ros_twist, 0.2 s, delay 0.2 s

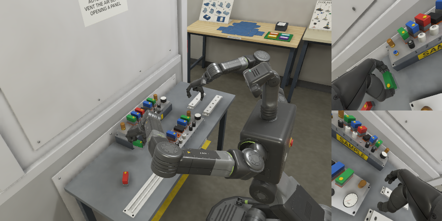R 494 -232 141, 0 1 -100, 100 1 0, 64, tips 15 7 124, 24 86 125, 6 87 125, -10 40 66, -21 39 60. L 594 226 99, 1 0 -100, -99 -13 -1, 49, tips 15 -15 124, 24 -79 125, 6 -79 125, -10 -43 56, -22 -42 51. Base. Camera -56 893 970, 46 -66 -60, -84 -53 -6

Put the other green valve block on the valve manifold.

right_twist: {linear: {x: 0.000, y: 0.000, z: 0.000}, angular: {x: 0.00, y: 0.00, z: 0.00}}
right_gripper: {position: 0.064}
right_thumb: {thumb_x: 0.000, thumb_y: 0.000, thumb_z: 0.000}
right_index: {index_x: 0.000, index_y: 0.000, index_z: 0.000}
right_middle: {middle_x: 0.000, middle_y: 0.000, middle_z: 0.000}
right_ring: {ring_x: 0.000, ring_y: 0.000, ring_z: 0.000}
right_little: {little_x: 0.000, little_y: 0.000, little_z: 0.000}
left_twist: {linear: {x: -0.141, y: -0.165, z: 0.033}, angular: {x: -0.01, y: 0.05, z: -0.21}}
left_gripper: {position: 0.035}
left_thumb: {thumb_x: 0.000, thumb_y: 0.000, thumb_z: 0.000}
left_index: {index_x: 0.000, index_y: 0.000, index_z: 0.000}
left_middle: {middle_x: 0.000, middle_y: 0.000, middle_z: 0.000}
left_ring: {ring_x: 0.000, ring_y: 0.000, ring_z: 0.000}
left_little: {little_x: 0.000, little_y: 0.000, little_z: 0.000}
cmd_vel: {linear: {x: 0.000, y: 0.000}, angular: {z: 0.00}}
